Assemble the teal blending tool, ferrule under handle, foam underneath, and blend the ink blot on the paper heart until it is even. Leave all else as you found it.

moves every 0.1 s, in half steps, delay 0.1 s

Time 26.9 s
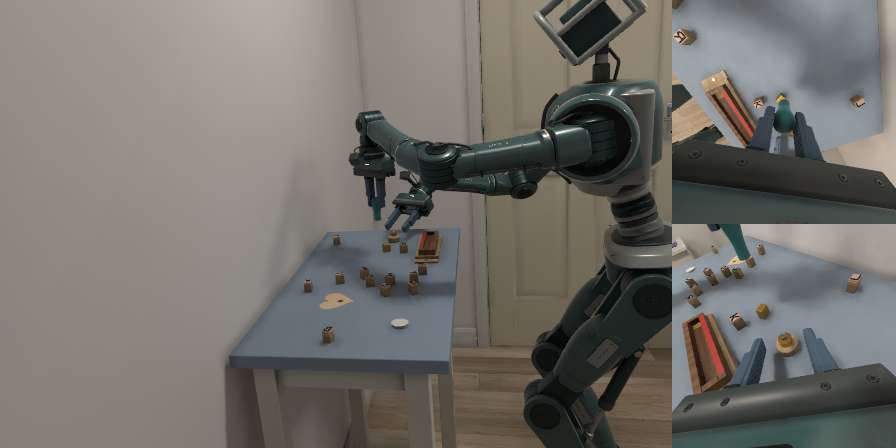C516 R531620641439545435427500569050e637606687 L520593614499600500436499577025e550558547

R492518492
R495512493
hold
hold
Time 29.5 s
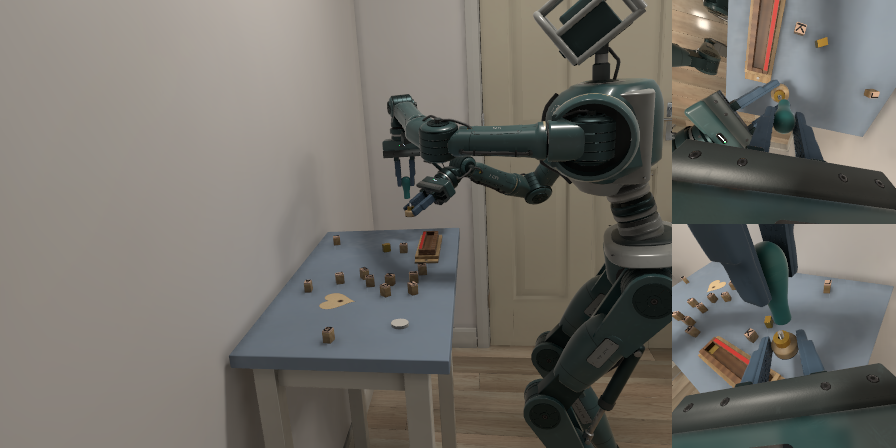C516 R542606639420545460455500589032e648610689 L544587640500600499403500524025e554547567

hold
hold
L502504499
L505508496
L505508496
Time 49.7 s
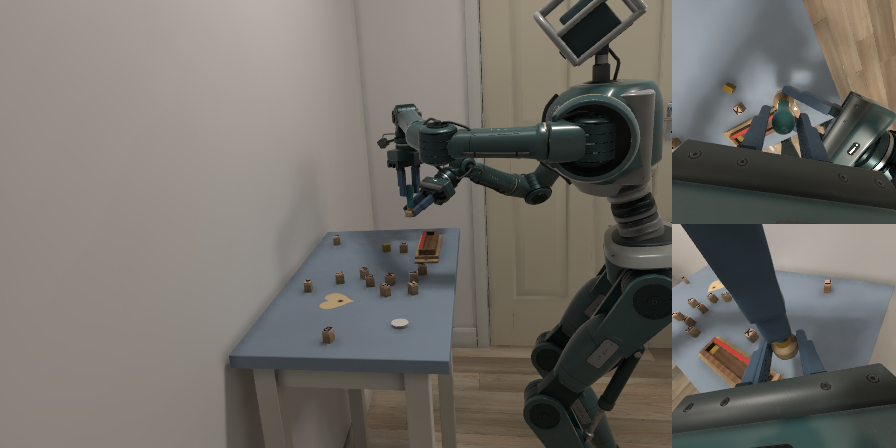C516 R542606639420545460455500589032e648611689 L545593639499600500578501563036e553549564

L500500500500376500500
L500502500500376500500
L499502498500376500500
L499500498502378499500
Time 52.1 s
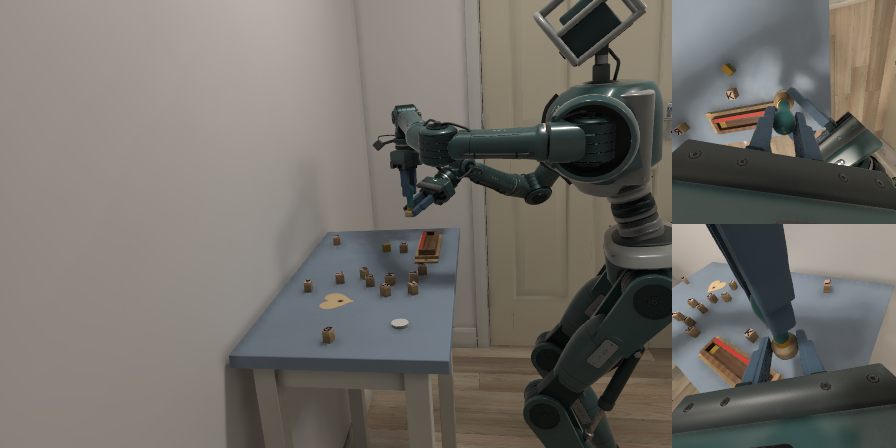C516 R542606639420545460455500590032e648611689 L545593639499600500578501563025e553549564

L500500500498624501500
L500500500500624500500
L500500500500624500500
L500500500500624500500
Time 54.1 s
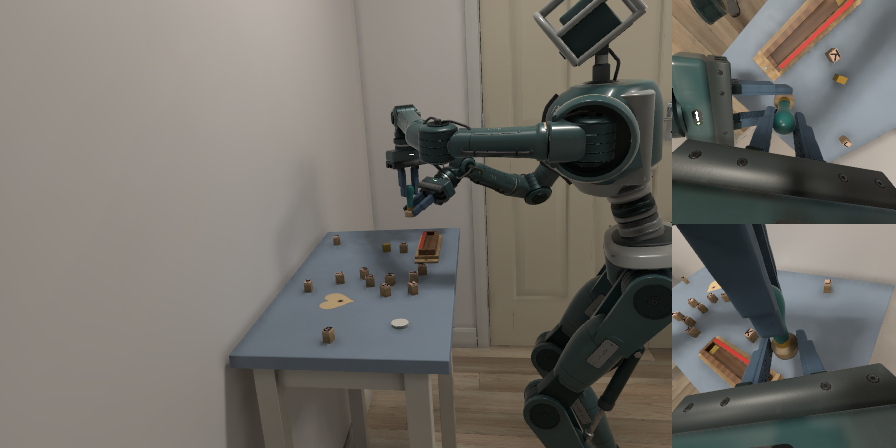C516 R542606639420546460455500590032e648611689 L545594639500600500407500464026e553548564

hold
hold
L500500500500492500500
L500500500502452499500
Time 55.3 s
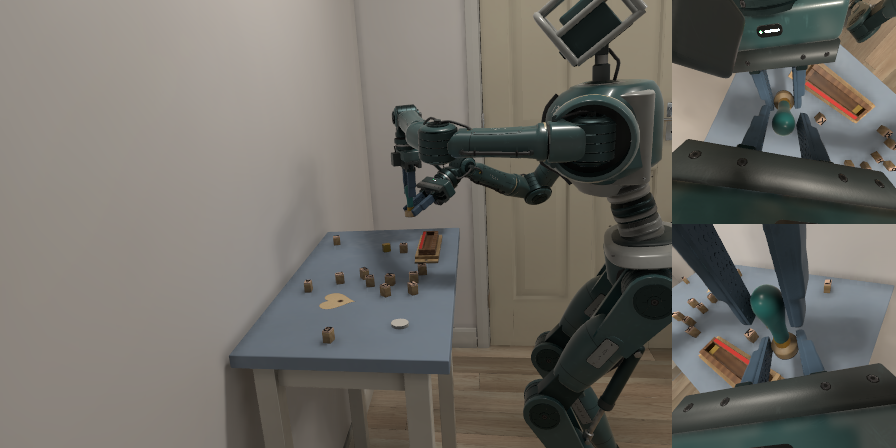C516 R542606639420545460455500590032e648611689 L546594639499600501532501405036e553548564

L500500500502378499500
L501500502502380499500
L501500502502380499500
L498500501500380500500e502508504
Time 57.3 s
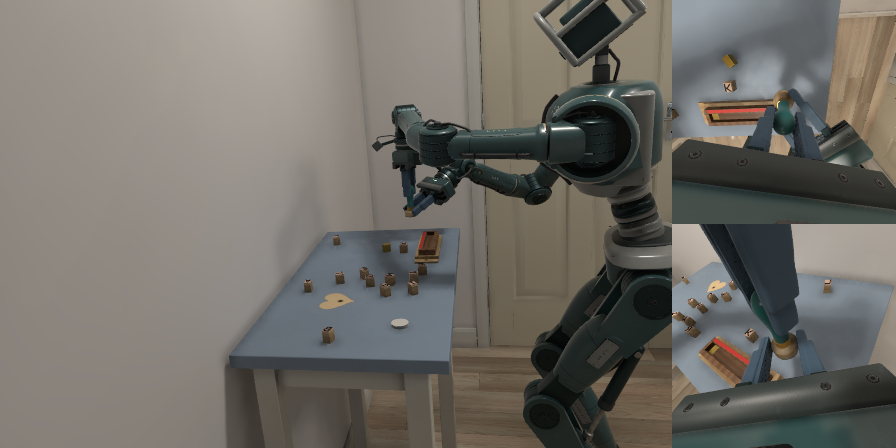C516 R542606639420545460455500590032e648611689 L545593639499600500567501574025e553549565

L500500500500616500500
L500500500500614500500
L500500500498608501500
L500500500498592501500
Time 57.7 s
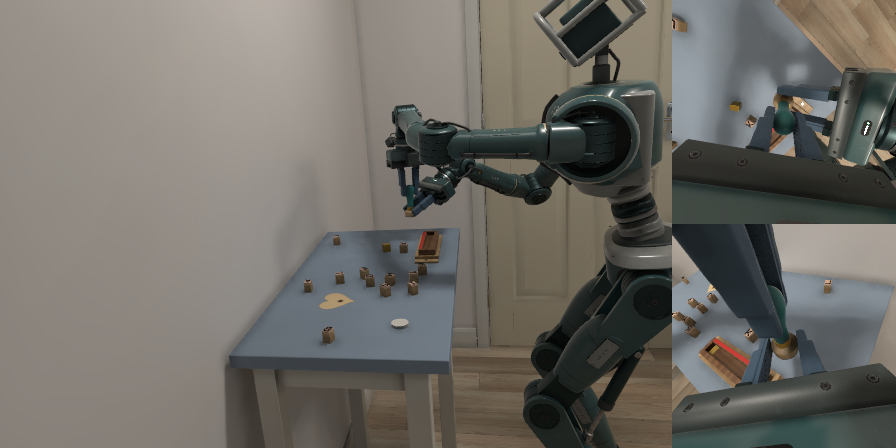C516 R542606639420545460455500590032e648611689 L545594639500600501600500501025e553549564

L500500500500572500500
L500500500500562500500
L500500500501562502500
L500500500501562502500
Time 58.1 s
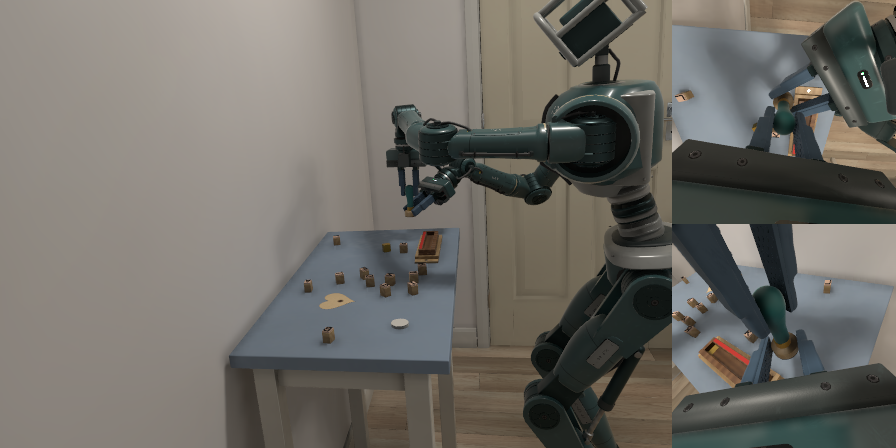C516 R542606639420545460455500590032e648611689 L546594639500600500589500455025e553549564

L500500500501562502500
L498500501500562500500
L498500501500562500500
L500500500501562502500
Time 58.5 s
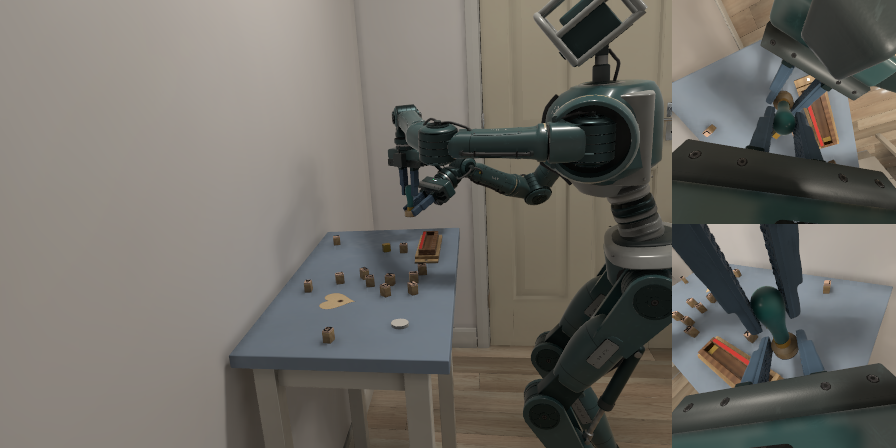C516 R542606639420545461456500590032e648611689 L546594639500600500556500417025e553548564

L500500500501560502500
L500500500503546501500
R501500497497496499500 L500500500502532499500
R500500500499498498500 L500500500500498500500
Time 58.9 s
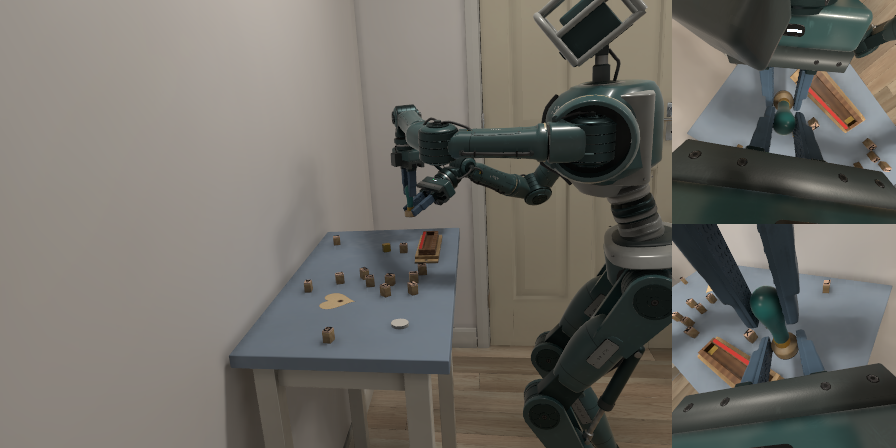C516 R542606639420546461456500590032e648611689 L546594639500600501523501403025e553548564

R500500500500500500500
hold
hold
hold
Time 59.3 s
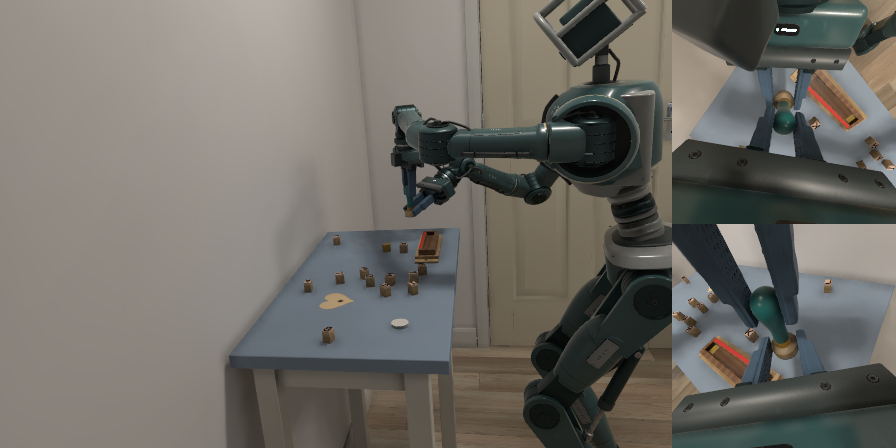C516 R542606639421546460455500589032e648611689 L546594639500600500526500403025e553548564

R498500501500502500523
hold
L500500500500500500500
hold
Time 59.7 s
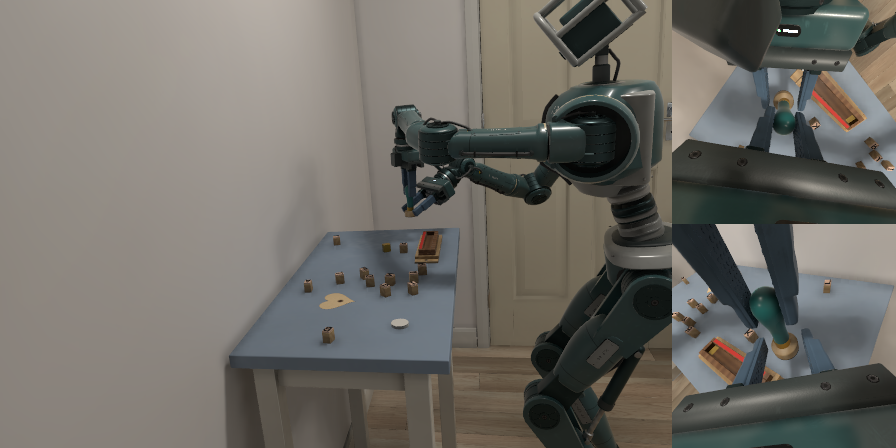C516 R542606639420546460456500590054e648611689 L546594639500600501526501403025e553548564

hold
R511500504
R522500510
R535500520
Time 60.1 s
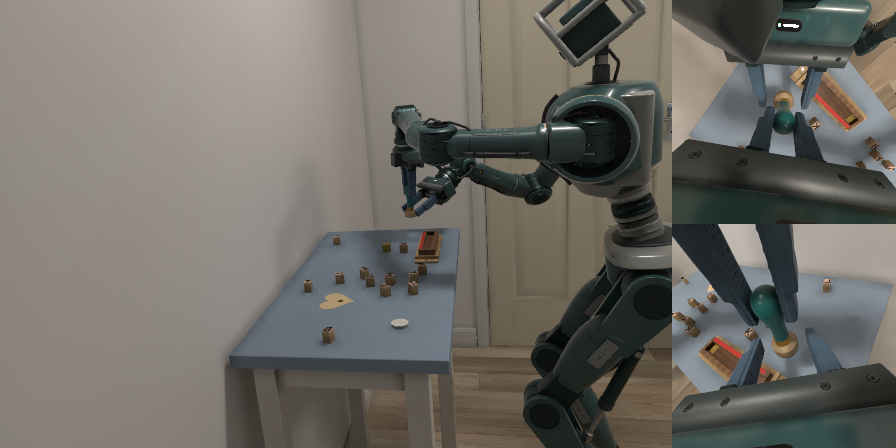C516 R544606640420546460456501590055e650611690 L546594639500600500526501403025e553548564

R545500524
R544500522
R533500516
R517500508
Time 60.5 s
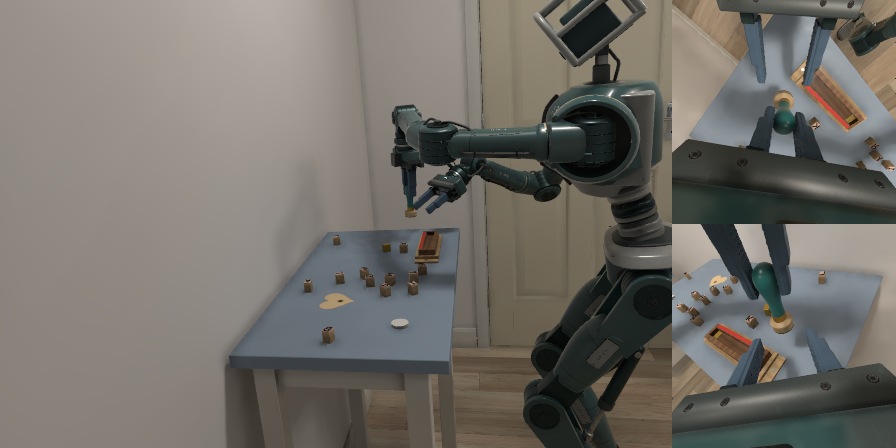C516 R553606644420546461456500590055e659610694 L546594639500600500526501403025e553548564

hold
hold
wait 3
B500500501
B500501502
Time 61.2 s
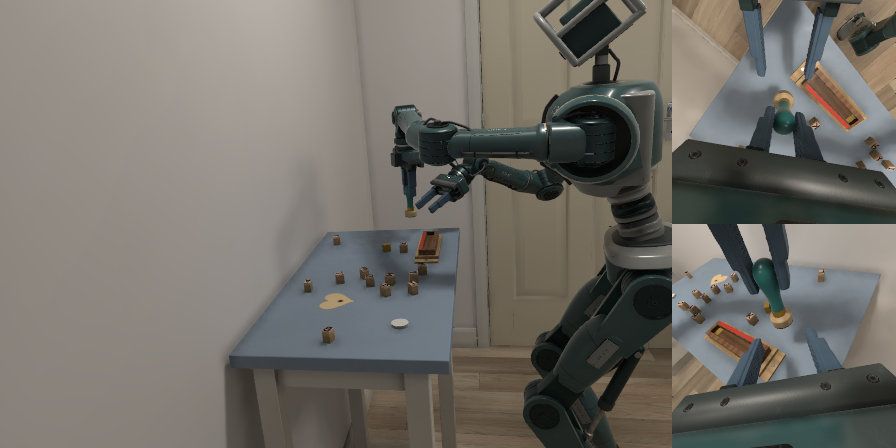C516 R553606644420546460456500590055e660610694 L546594639500600500526501403025e553548564

B500501503
B500501504
B500501504
B500502504
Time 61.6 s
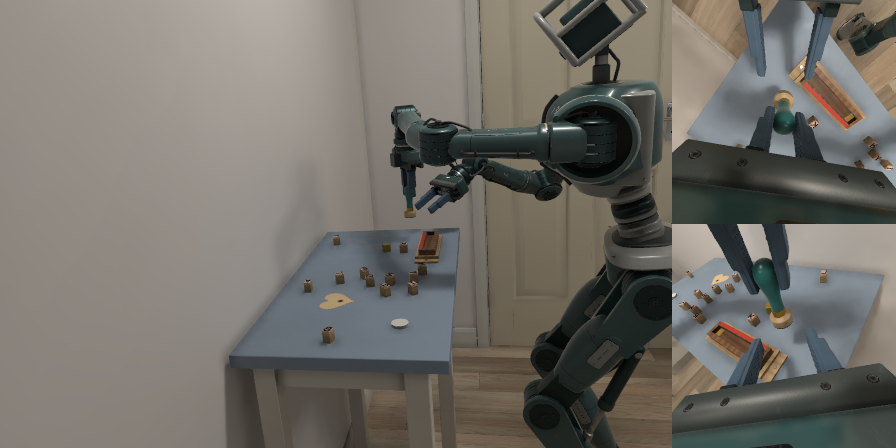C516 R553606643421546460455500589055e658610694 L545594637500600500527501404025e553548562

B500502505
B500502506
B500502506
R501500502 B500502506
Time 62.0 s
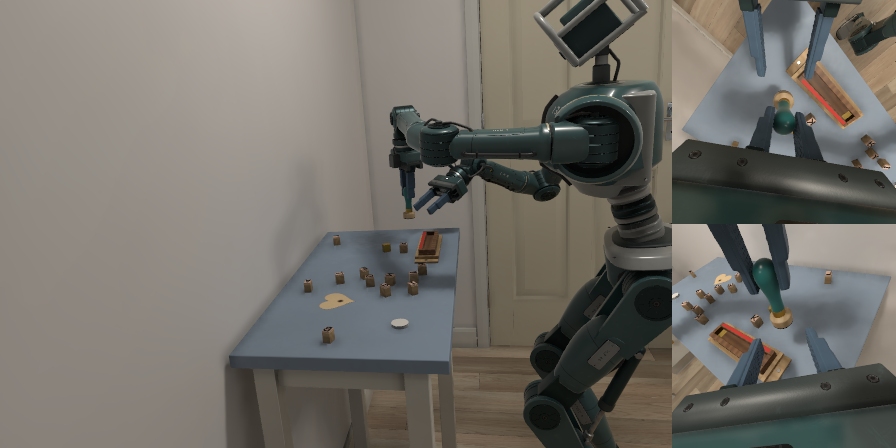C516 R551606640421546458453500588055e656610693 L544594635500600500528501404025e553548560

B500502506
B500502507
B500502508
B500503508
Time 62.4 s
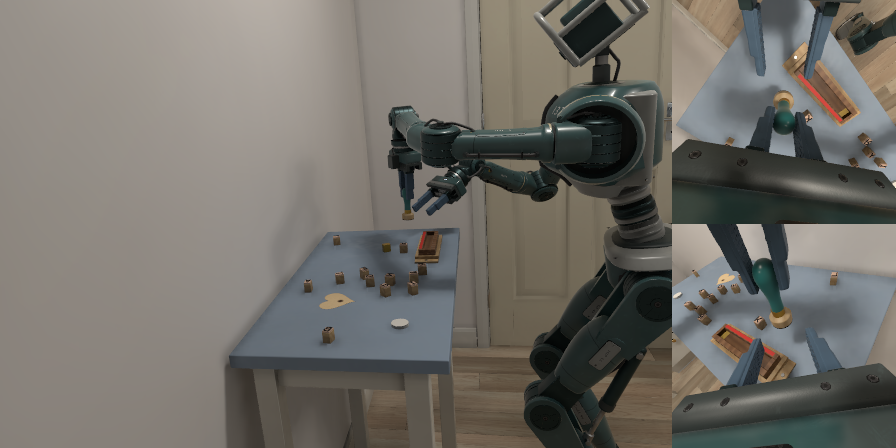C516 R550606638422546457452500587055e654610692 L542594632500600500530501405025e553548557

B500503508
B500503509
B500503509
B500503509
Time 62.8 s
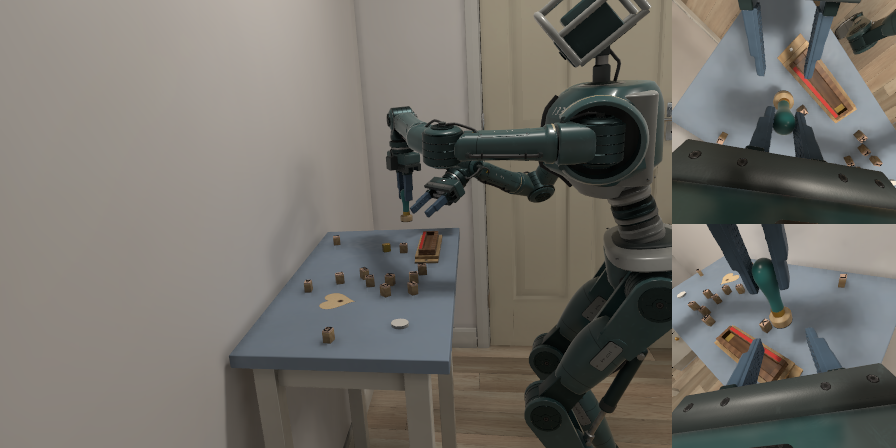C516 R548606634423546455449500586055e651610691 L541594627500600500533501406025e554548553

B500503509
B500503509
B500503509
B499503509
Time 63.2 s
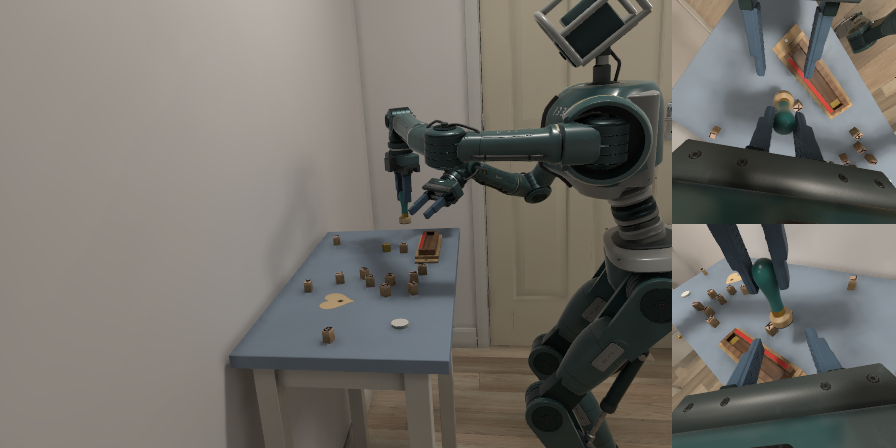C516 R547606629425546453447500585055e648610689 L539594623500600500535501406025e554548549

B499503510
B500503509
B500503509
B500503509
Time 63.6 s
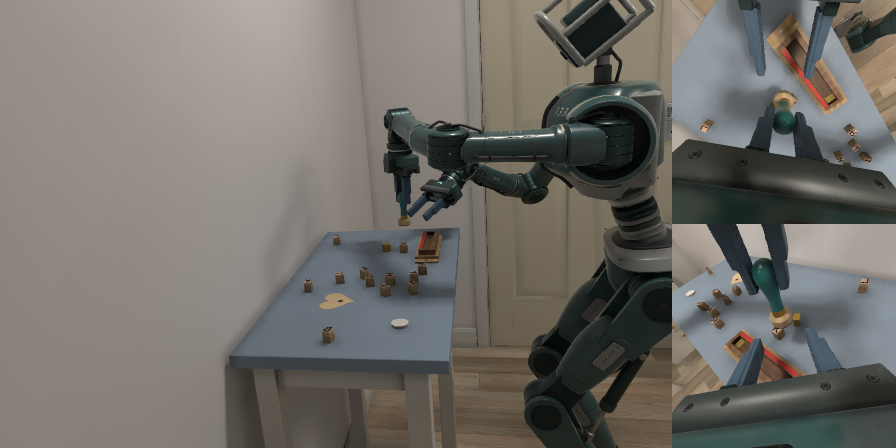C516 R545606625426546451445500583055e644610688 L538594618500600500538501407025e555548545

B500503509
B500503508
B500502508
B500502508
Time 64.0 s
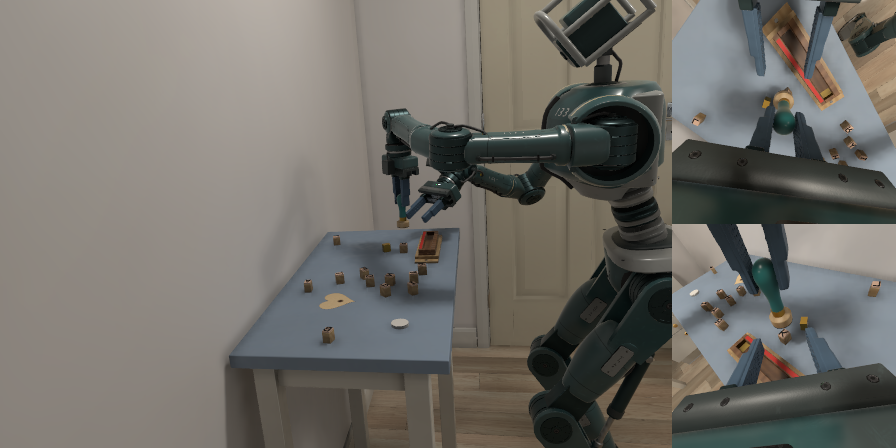C516 R544606621427546449443500582055e642610687 L537594615500600500540501408025e556548542

B500502507
B500503507
B500503507
B500502506
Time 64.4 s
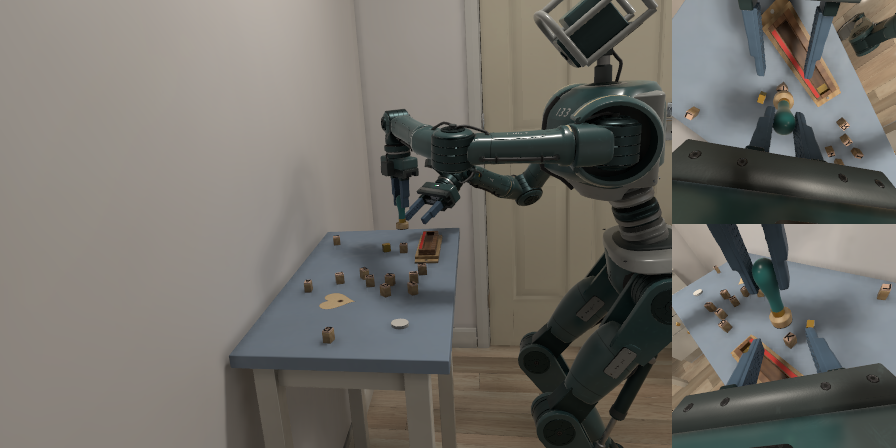C516 R543606618428546447441500581055e639610685 L536594611500600500542501409025e556548538

B500501505
B500501505
B500502505
B500502504
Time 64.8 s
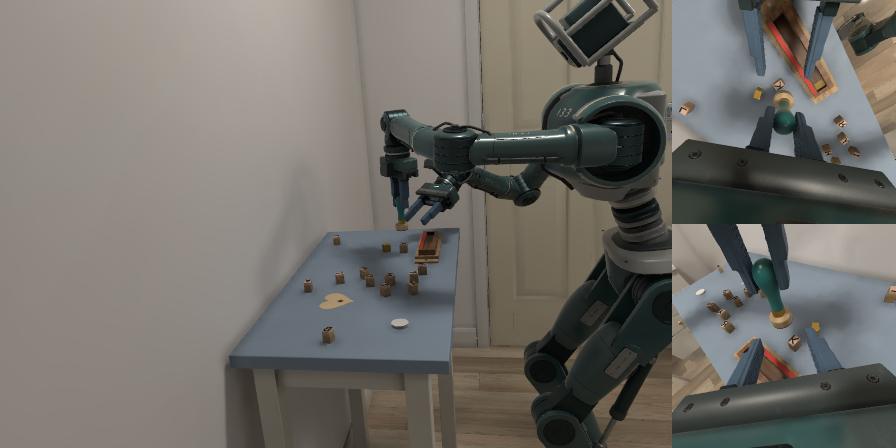C516 R542606615429546446440500580055e637610684 L535594608500600500543500410025e557548536

B500501503
B500501503
hold
B500501502
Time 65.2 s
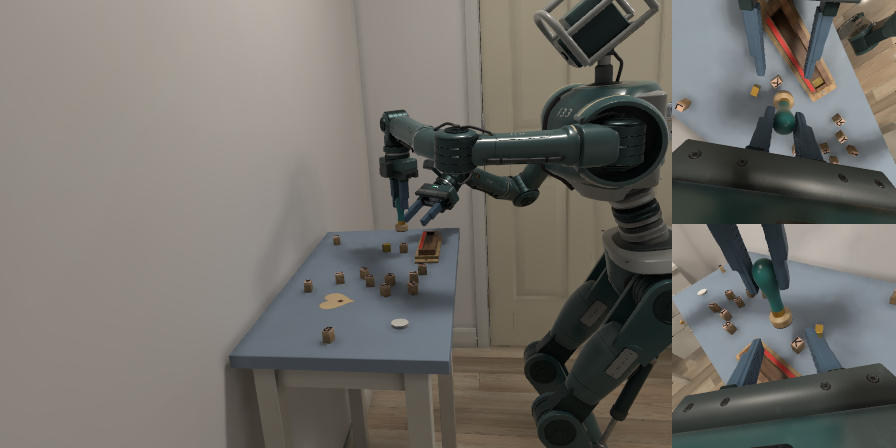C516 R542606614429546446439500579055e636610683 L535594607500600500544501410025e557548534

hold
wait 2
B500500501
B500500502
B500501502
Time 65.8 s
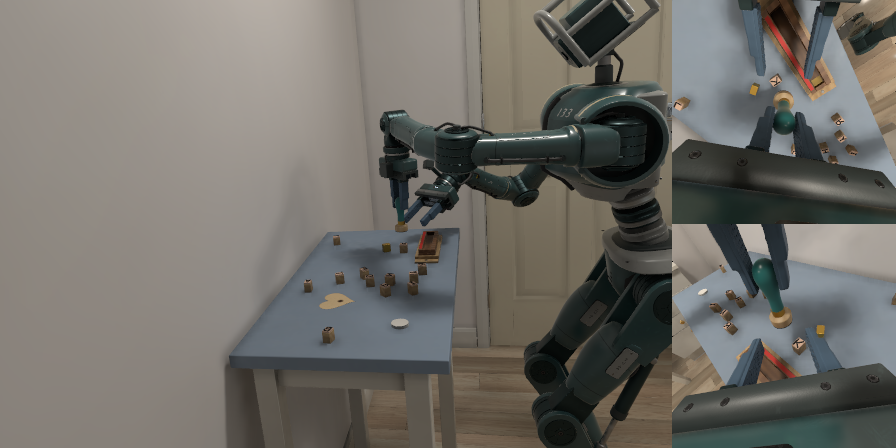C516 R542606613430546445439500579055e636610683 L535594606500600500544500410025e557548534

B500501503
B500501504
B500501504
B500502504
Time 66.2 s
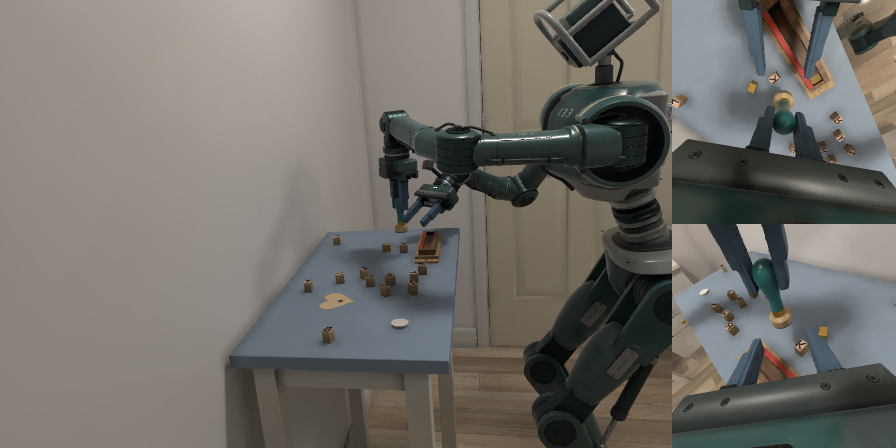C516 R541606612430546445438500578055e635610682 L535594604500600500545501411025e558548532

B500502505
B500502506
B500502506
B500502506
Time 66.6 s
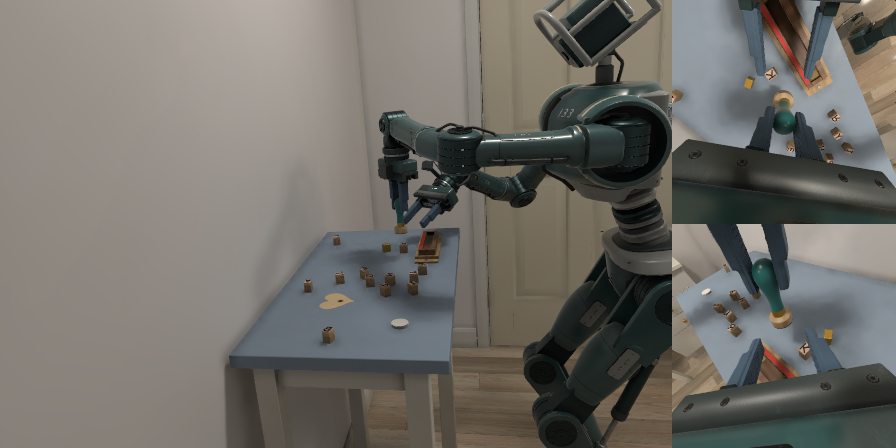C516 R541606609431546444437500578055e633610681 L534594602500600500547501412025e558548530

B500502507
B500502508
B500503508
B500503508
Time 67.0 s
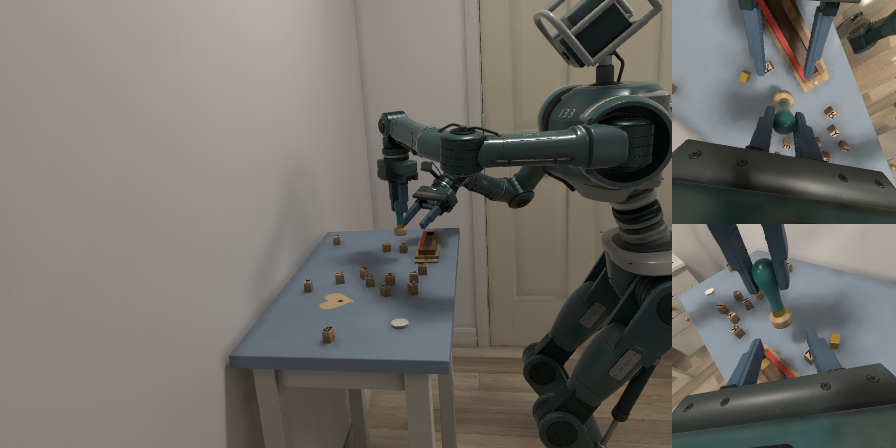C516 R540606606432546442435500576055e631610680 L534594599500600500548501412025e559548528

B500503508
B500502509
B500503509
B500503509
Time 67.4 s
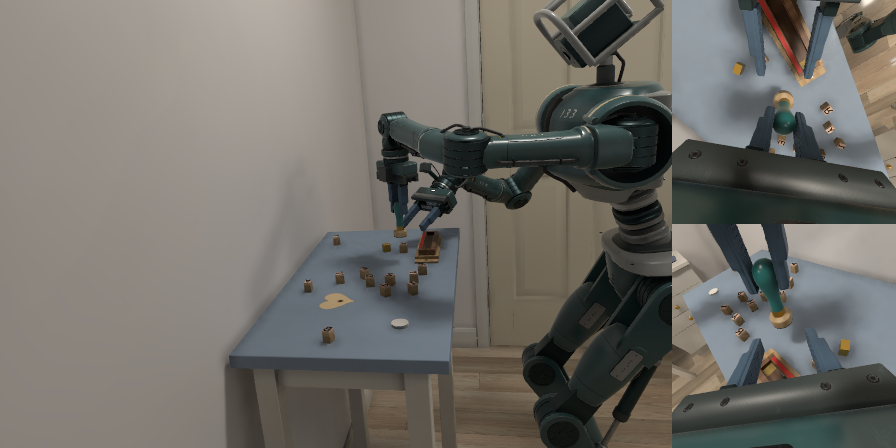C516 R539606602434546441433500575055e628610678 L533594594500600500551501414025e560548523

B499503509
B499503509
B500503509
B500503509
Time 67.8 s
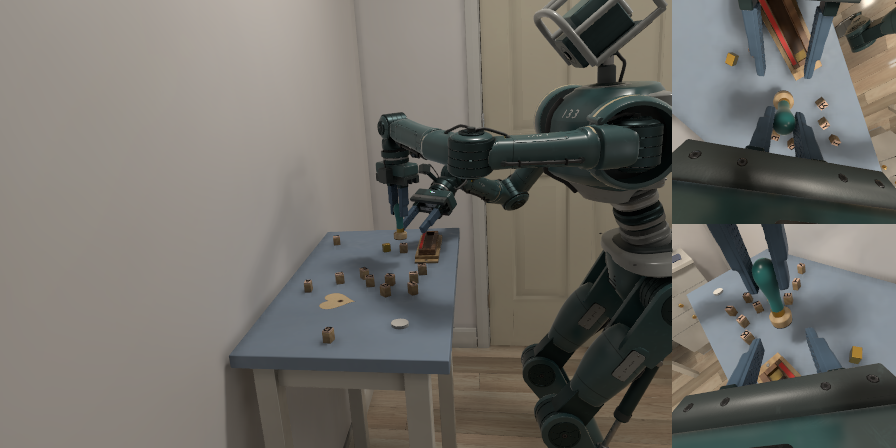C516 R538606597435546439431500573055e625610676 L533594589500600500553501415025e562548519

B500503509
B500503509
B500503509
B500503509
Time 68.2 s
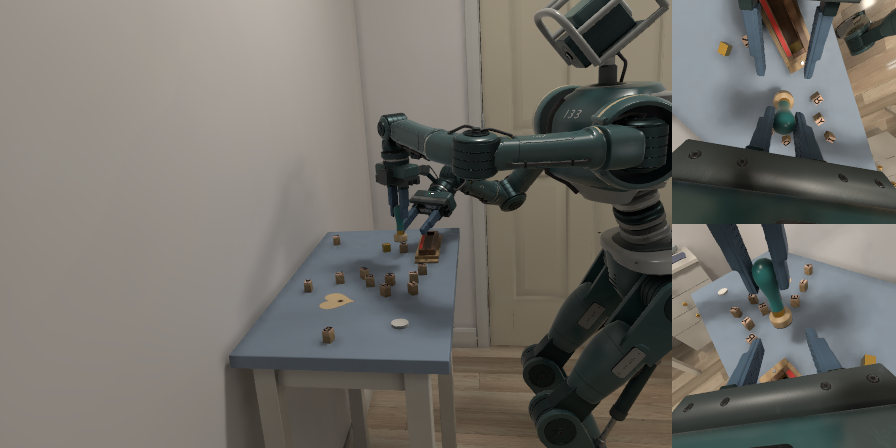C516 R538606593437546437430500571055e622610673 L532594585500600500555501417025e563548515

B500503509
B500503508
B500503508
B500502508
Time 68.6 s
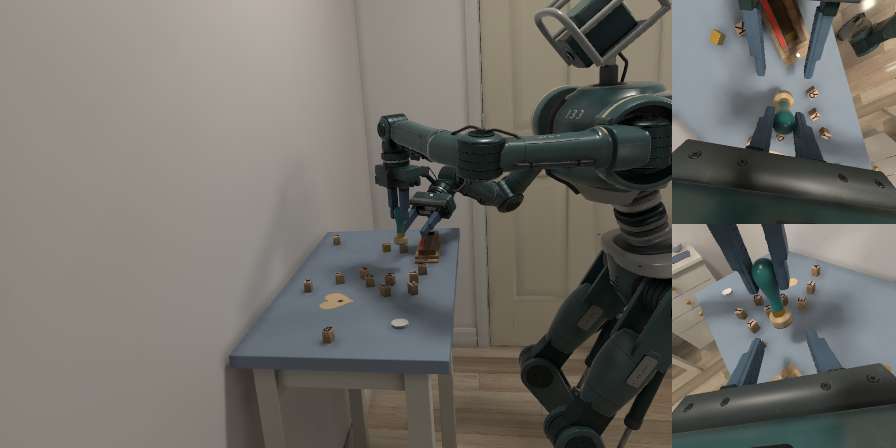C516 R537606589438546436428500569055e620610672 L532594581500600500557501418025e564548513

B500502507
B500502507
B500502506
B500502506
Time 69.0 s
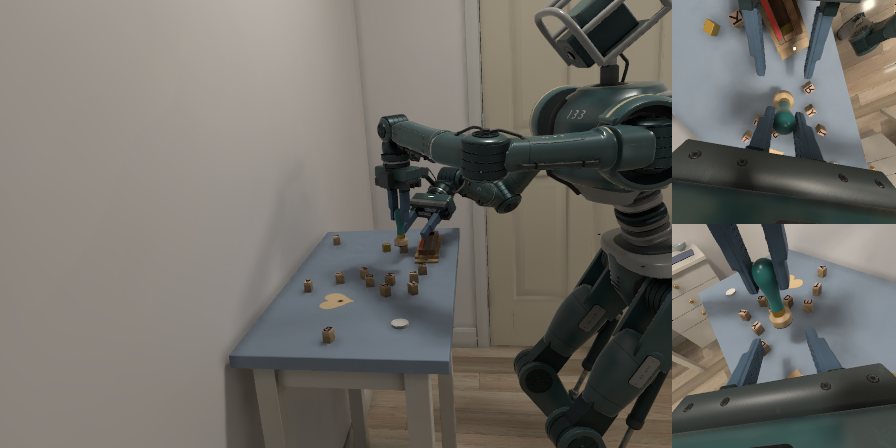C516 R537606585440546434426500568055e617610670 L531594577500600500559501419025e566548509

B500502505
B500502505
B500501505
B500501504
